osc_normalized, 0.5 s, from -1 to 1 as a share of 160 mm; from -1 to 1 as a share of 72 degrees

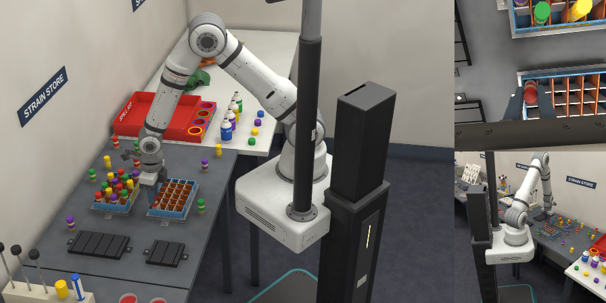R 362 365 78, 6 5 -100, 59 -81 0, 20. Base. Camera -846 1051 1190, 63 -52 -57, -66 -75 -4

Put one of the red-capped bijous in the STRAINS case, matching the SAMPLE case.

[0.000, 0.000, -0.085, 0.000, 0.000, 0.000, 0.77, 0.000, 0.000, 0.000]
